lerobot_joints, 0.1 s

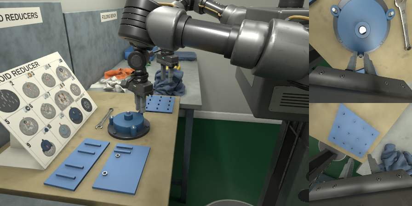R joints 116 40 -118 127 -69 9 -53, 430 -270 967, 0 0 -100, 73 -68 0, 42. L joints 100 -8 -110 81 -71 13 51, 506 -40 910, 0 0 -100, 79 -62 0, 21. Torso joints 721. Base. Camera 300 713 1306, 17 -89 -43, -98 -19 0
{"right_j1.pos": 115.9, "right_j2.pos": 39.7, "right_j3.pos": -118.3, "right_j4.pos": 127.4, "right_j5.pos": -69.4, "right_j6.pos": 9.2, "right_j7.pos": -52.6, "right_grip.pos": 38, "left_j1.pos": 100.1, "left_j2.pos": -8.0, "left_j3.pos": -109.6, "left_j4.pos": 80.6, "left_j5.pos": -70.6, "left_j6.pos": 13.1, "left_j7.pos": 51.0, "left_grip.pos": 19, "t1.pos": 720.9, "forward.pos": 0.0, "left.pos": 0.0, "turn_left.pos": 0.0}

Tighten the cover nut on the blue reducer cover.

{"right_j1.pos": 115.7, "right_j2.pos": 39.7, "right_j3.pos": -118.4, "right_j4.pos": 127.4, "right_j5.pos": -69.3, "right_j6.pos": 8.9, "right_j7.pos": -52.7, "right_grip.pos": 38, "left_j1.pos": 99.5, "left_j2.pos": -8.0, "left_j3.pos": -109.0, "left_j4.pos": 80.3, "left_j5.pos": -71.4, "left_j6.pos": 12.5, "left_j7.pos": 81.6, "left_grip.pos": 19, "t1.pos": 722.4, "forward.pos": 0.0, "left.pos": 0.0, "turn_left.pos": 0.0}
